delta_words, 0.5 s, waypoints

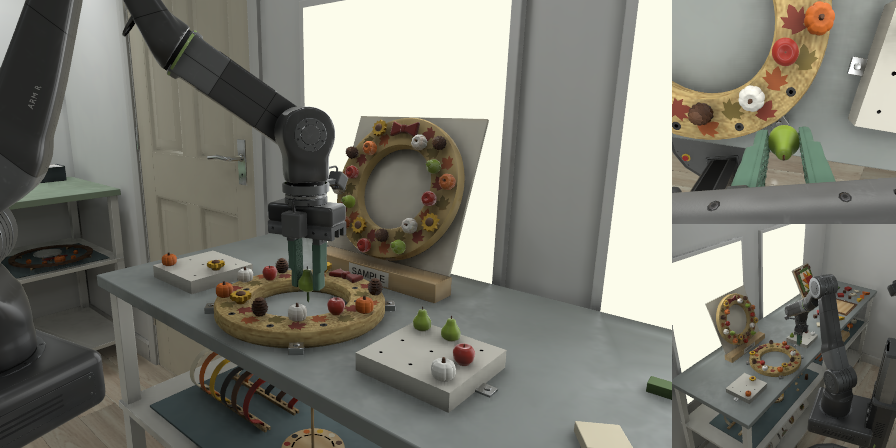R -44 270 757, 1 100 0, 88 -1 -47, 27. Base. Camera 384, 0 23 97, 100 0 0

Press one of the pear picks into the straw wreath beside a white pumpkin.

R left 62 down 30 away 16 tipaway 0 close 11 B500500500
